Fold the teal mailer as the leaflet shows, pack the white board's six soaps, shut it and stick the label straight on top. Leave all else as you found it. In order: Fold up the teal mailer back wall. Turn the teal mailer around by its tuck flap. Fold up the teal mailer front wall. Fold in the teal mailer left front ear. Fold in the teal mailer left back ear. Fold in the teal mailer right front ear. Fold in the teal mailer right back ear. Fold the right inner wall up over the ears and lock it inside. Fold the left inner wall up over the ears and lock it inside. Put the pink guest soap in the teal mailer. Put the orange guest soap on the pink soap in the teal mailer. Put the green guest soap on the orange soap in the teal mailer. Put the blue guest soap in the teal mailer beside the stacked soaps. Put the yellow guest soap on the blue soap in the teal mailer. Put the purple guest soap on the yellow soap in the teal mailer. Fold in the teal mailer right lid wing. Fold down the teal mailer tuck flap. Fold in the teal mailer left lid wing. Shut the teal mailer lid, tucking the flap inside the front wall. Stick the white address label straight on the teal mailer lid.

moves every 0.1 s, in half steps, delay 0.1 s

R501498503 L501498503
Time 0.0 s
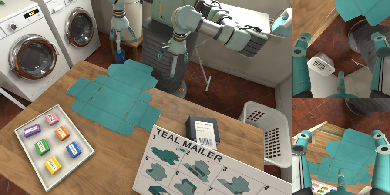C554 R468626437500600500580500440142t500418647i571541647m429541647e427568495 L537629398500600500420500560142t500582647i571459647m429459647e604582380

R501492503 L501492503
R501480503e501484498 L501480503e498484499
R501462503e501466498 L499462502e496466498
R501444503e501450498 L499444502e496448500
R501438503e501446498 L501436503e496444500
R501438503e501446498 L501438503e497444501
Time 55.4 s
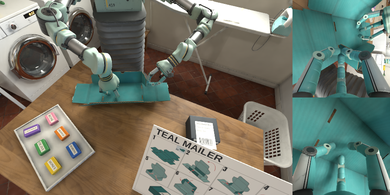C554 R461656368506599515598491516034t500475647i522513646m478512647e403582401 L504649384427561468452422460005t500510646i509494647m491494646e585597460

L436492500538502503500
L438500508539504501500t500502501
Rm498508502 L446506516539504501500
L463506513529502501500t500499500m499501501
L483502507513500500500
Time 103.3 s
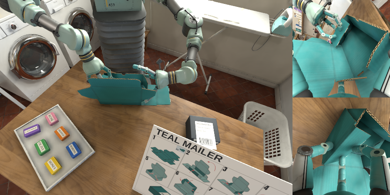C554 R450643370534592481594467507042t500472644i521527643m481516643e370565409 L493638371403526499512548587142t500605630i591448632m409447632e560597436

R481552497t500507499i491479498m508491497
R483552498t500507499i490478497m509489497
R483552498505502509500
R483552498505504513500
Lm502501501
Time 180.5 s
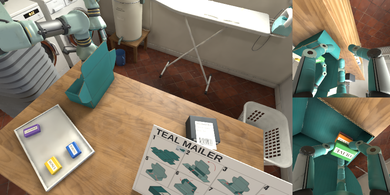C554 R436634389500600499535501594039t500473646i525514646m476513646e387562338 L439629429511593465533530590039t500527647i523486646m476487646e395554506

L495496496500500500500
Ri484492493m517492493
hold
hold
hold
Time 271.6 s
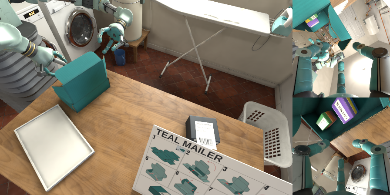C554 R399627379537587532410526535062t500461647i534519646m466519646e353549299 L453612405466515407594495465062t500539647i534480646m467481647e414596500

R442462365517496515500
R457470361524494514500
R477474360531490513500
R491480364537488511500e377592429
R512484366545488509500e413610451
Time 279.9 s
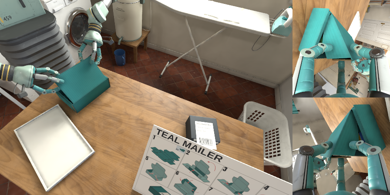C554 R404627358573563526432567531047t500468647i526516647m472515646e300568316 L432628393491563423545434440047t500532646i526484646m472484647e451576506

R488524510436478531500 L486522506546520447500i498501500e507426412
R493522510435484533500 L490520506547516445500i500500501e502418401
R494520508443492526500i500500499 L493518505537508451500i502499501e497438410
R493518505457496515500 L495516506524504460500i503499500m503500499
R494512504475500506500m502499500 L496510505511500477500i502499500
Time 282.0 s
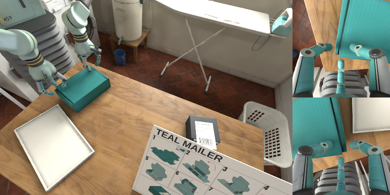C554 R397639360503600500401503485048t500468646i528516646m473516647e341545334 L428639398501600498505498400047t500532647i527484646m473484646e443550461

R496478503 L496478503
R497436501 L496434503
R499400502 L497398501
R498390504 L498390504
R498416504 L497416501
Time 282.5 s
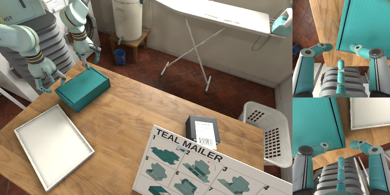C554 R397629360500600500401500486048t500468646i528516646m473516647e338537336 L428629399500600500506500400047t500532647i527484646m473484646e441542464

R499454502
L500486500
hold
hold
hold
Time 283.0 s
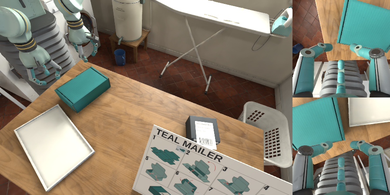C554 R397621360500600500401500486048t500468646i528516646m473516647e336534337 L428621398500600500506500400047t500532647i527484646m473484646e441539464

hold
hold
L498498504
R498498499 L498498504
hold
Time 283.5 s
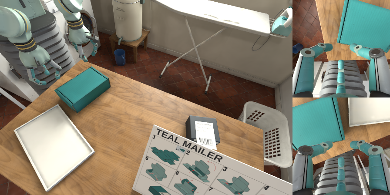C554 R397621361500600500401500486048t500468646i528516646m473516647e336534337 L428621399500600500506500400047t500532647i527484646m473484646e441539465

hold
hold
B499502499
B494511495
B486524489
B479537483
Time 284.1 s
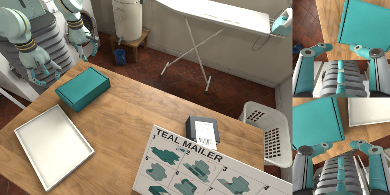C554 R396622361500600501401500487048t500468646i528516646m473516647e335534342 L428621400500600501505501400047t500532647i527484646m473484646e442539468

B475546480
B473550478
B474548479
B478541481
B484529486
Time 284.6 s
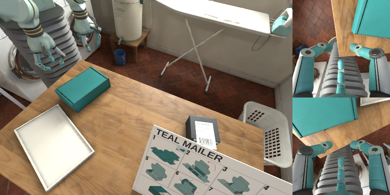C554 R395620386500600499400500494048t500468646i528516646m473516647e332534367 L429621421500600499498499400047t500532647i527484646m473484646e447539486

B491515493
R493500492 B498508497
B502513494
B503526489
B503540484
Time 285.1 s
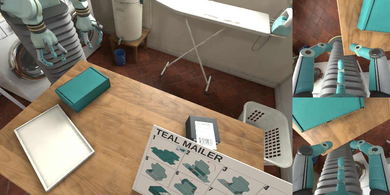C554 R394621389501600501400501497048t500468646i528516646m473516647e333534375 L430621423501600501494501400047t500532647i527484646m473484646e452539489

B504550481
B505557478
B506561476
B506561475
B506558476
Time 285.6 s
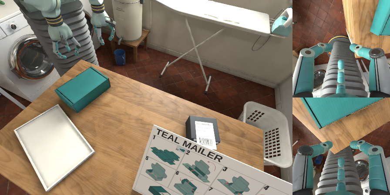C554 R410621404500600500400500505048t500468646i528516646m473516647e347534393 L448621436500600500487500401047t500532647i527484646m473484646e474539498

B505552479
B504544482
B503533487
B502520492
B501509496
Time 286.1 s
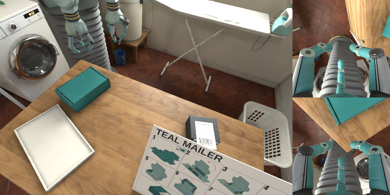C554 R422621414500600500401500511048t500468646i528516646m473516647e356534406 L462621443500600500481500402047t500532647i527484646m473484646e490539503

B505509496
B512518492
B519530485
B525541481
B530549478
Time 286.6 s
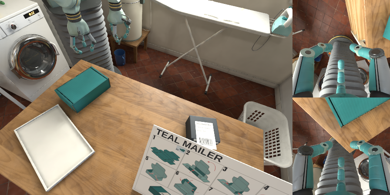C554 R427621412501600500401501515048t500468646i528516646m473516647e367534408 L468621440501600500477501403047t500532647i527484646m473484646e503539500

B533553475
B534554474
B533551475
B530546478
B525539481
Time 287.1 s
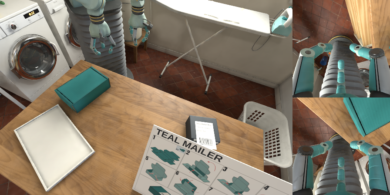C554 R451621410500600500403500523048t500468646i528516646m473516647e387534410 L494621434500600500469500405047t500532647i527484646m473484646e532539490

B518529486
B510517492
B504507497
B503504498
B506507496
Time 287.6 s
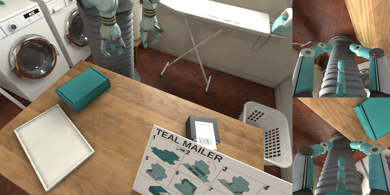C554 R459621408500600500404500527048t500468646i528516646m473516647e393534411 L504621431500600500465500406047t500532647i527484646m473484646e541539486

B511513493
B516518490
B521523488
B524528486
B527532483
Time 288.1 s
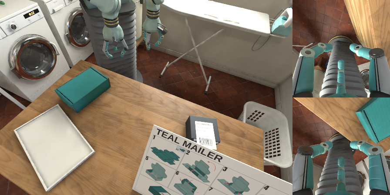C554 R467621404500600500405500530048t500468646i528516646m473516647e403534409 L512621425500600500462500407047t500532647i527484646m473484646e553539478

B531535481
B535539479
B538543478
B541546476
B543548474
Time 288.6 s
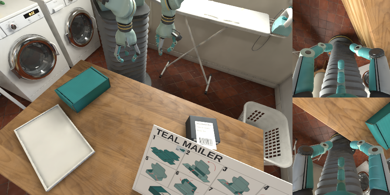C554 R483621395500600500407500537048t500468646i528516646m473516647e421534404 L529621413500600500456500410047t500532647i527484646m473484646e576539462

B545551473
B547553472
B549554471
B550555470
B551557470
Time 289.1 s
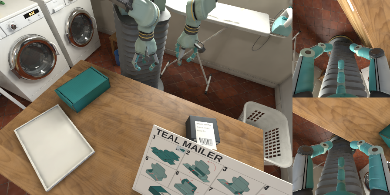C554 R505621381500600500411500546048t500468646i528516646m473516647e444534395 L553621394500600500447500415047t500532647i527484646m473484646e604539437

B551557470
B551557470
B550556470
B549555470
B548553471
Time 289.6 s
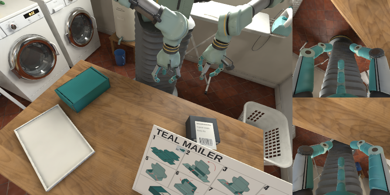C554 R527621362500600500417500556048t500468646i528516646m473516647e468534384 L576621370500600500438500422047t500532647i527484646m473484646e632539407

B547552472
B545550474
B542548475
B539544476
B536541478
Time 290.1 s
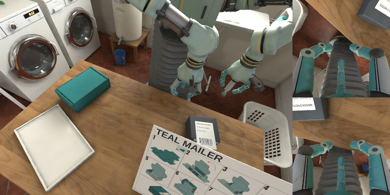C554 R545621343500600500423500564048t500468646i528516646m473516647e487534371 L594621346500600500430500428047t500532647i527484646m473484646e653539379

B533538480
B530534482
B526530484
B522525487
B518521489
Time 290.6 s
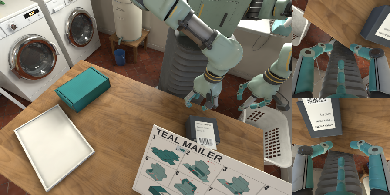C554 R556621330500600500427500569048t500468646i528516646m473516647e499534362 L605621329500600500426500433047t500532647i527484646m473484646e665539359

B514516492
B510511494
B506506497
hold
hold
